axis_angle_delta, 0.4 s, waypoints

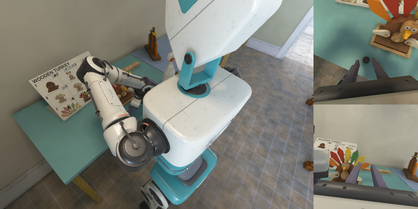R 504 -151 159, 99 15 1, 15 -99 0, 40. L 430 15 49, 29 23 -93, 63 -78 0, 49. Base. Camera -101 334 820, 45 -48 -75, -66 -74 7

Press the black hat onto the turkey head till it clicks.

right position: 0.0 0.0 0.0
left position: 0.9 0.8 -2.9; rotation: -0.49 -0.75 -0.44 0.1
base: 0.0 0.0 0.0
